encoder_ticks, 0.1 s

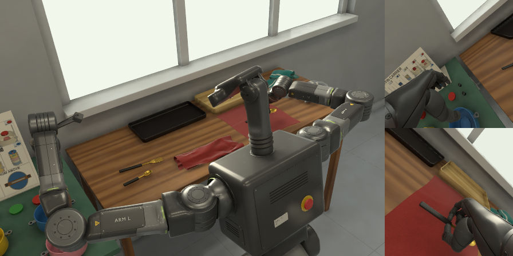R joints 96 82 -83 104 -107 56 -154, 533 -437 30, 0 0 -100, 100 0 0, 2, tips 18 34 107, 19 56 108, 6 45 63, -10 43 56, -22 41 51. L joints 108 72 -62 88 81 -87 14, 546 462 223, 1 0 -100, -100 0 -1, 72, tips 15 -3 125, 21 -90 126, 4 -91 125, -13 -91 122, -28 -93 108. Torso joints 147. Base. Camera -510 584 937, 71 -44 -55, -56 -83 -6
3135,2981,1101,3228,834,2682,299,2,18,34,107,19,56,108,6,45,63,-10,43,56,-22,41,51,3276,2867,1344,3046,2966,1060,2203,72,15,-3,125,21,-90,126,4,-91,125,-13,-91,122,-28,-93,108,147,0,0,2048

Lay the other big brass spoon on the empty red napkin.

3131,2979,1100,3225,833,2677,302,0,19,41,104,20,49,103,6,45,63,-10,43,56,-21,41,52,3276,2867,1344,3046,2966,1060,2203,72,15,-3,125,21,-91,126,4,-91,125,-13,-91,122,-28,-93,108,147,0,0,2048
